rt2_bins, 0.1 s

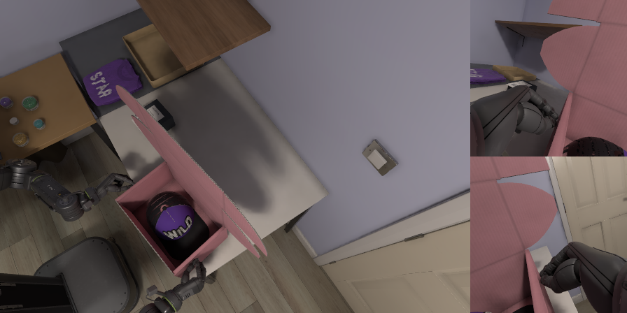R 601 -311 150, 55 69 -47, 82 -55 15, 0, tips 12 34 104, 18 42 105, 4 41 105, -11 42 102, -24 44 92. L 540 39 149, 75 -46 -48, -59 -79 -15, 0, tips 12 -36 104, 20 -42 105, 5 -42 105, -8 -35 50, -18 -34 46. Base. Camera 655 -450 1169, 22 34 -91, 84 -55 0

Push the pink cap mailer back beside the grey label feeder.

0 128 129 128 128 128 128 255 128 129 127 128 127 128 128 128 128 128 128 128 128 128 128 128 127 128 128 128 128 255 128 126 128 128 128 128 128 129 127 128 128 128 128 128 128 128 128 128
